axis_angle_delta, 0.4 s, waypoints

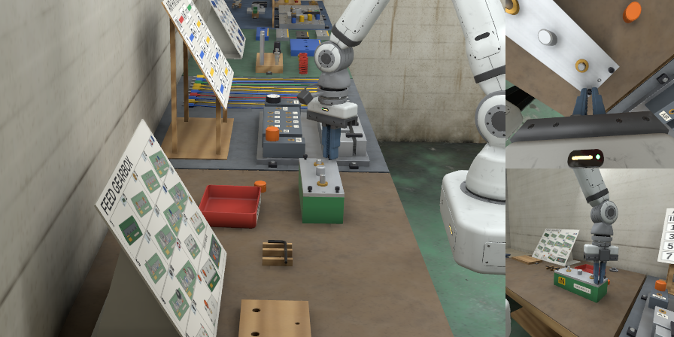R 411 -177 83, -1 0 -100, 78 -63 -1, 8. Base. Camera 408 1660 672, 9 -94 -33, -99 -10 1

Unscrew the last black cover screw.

position: 0.2 0.1 0.2; rotation: 0.00 -0.01 1.00 55.4; gripper: 0.0
base: 0.0 0.0 0.0
